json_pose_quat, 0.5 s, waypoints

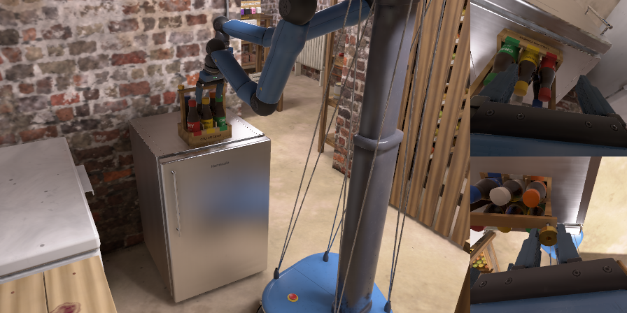R 671 51 1139, 0 0 -100, 3 -100 0, 29. L 560 216 1093, 28 0 -96, 0 100 0, 94. Base. Camera -798 1180 1626, 70 -57 -44, -64 -77 -1
{"right": {"position": [0.671, 0.051, 1.139], "rotation": [0.000, -1.000, -0.014, 0.002], "gripper": 0.029}, "left": {"position": [0.560, 0.216, 1.093], "rotation": [0.139, 0.002, 0.990, 0.000], "gripper": 0.094}, "base": [0.000, 0.000, 0.000]}

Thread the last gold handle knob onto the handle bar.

{"right": {"position": [0.673, 0.051, 1.135], "rotation": [0.001, -1.000, -0.016, -0.001], "gripper": 0.000}, "left": {"position": [0.559, 0.215, 1.094]}}
